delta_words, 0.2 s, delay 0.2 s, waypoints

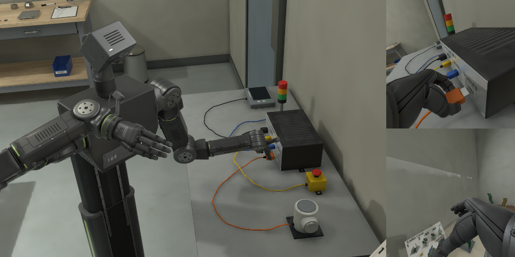R -109 600 878, 84 54 7, 32 -40 -86, 81, tips 13 -10 103, 18 89 104, 3 90 105, -11 90 102, -24 88 86. L 269 1163 1566, 39 92 4, 9 0 -100, 25, tips 12 -20 105, 20 -57 105, 6 -57 105, -8 -36 47, -19 -35 43. Base. Camera 1224, -3 54 84, 100 6 0

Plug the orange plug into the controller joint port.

R left 1 tipaway 0 L right 8 away 1 tipnear 1 tipleft 2 close 15t501487497i500506499m499508498r500501500l500500500 B500500500
